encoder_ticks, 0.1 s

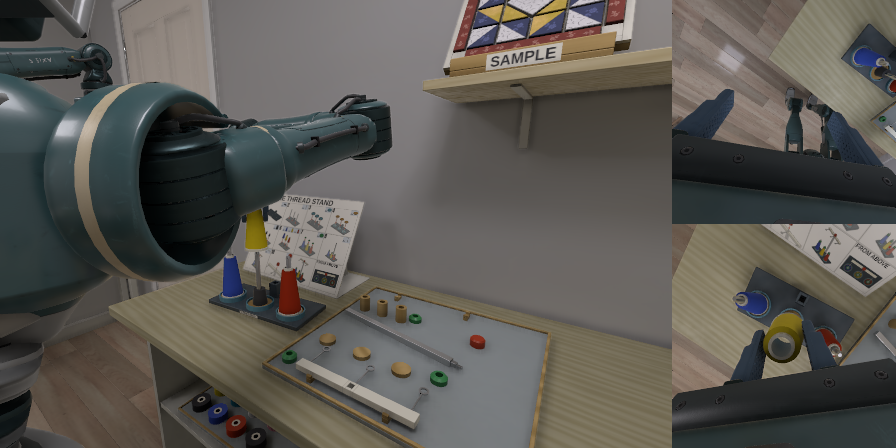R joints 104 30 -96 99 -94 75 49, 523 -69 1059, 34 13 -93, 36 -93 0, 42. L joints 136 41 -119 72 -59 104 -154, 494 308 1231, 0 0 -100, 0 -100 0, 110. Torso joints 412. Base. Camera -224 -430 1217, 96 20 -22, 20 -98 -1
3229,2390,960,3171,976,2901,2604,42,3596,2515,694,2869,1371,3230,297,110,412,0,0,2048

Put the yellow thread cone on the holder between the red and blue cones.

3220,2383,956,3163,966,2893,2605,36,3597,2515,694,2869,1372,3230,297,110,412,0,0,2048
